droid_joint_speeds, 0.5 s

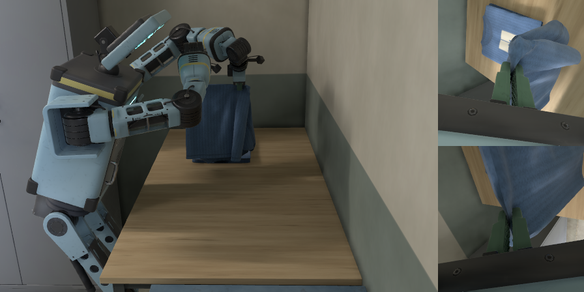R joints 112 -14 -62 82 84 -79 94, 369 256 395, 0 62 -79, 1 -79 -62, 6. L joints 148 20 -120 80 101 -111 -136, 534 257 396, 1 61 -79, -1 -79 -61, 5. Torso joints 458. Base. Camera 529 -1630 831, -4 94 -34, 100 3 -3

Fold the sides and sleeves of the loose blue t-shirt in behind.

[0.04, 0.00, 0.08, -0.02, 0.02, 0.00, 0.00, 0.97, 0.05, -0.05, -0.01, -0.08, -0.02, -0.09, -0.08, 0.98, 0.001, 0.000, 0.000, 0.000]
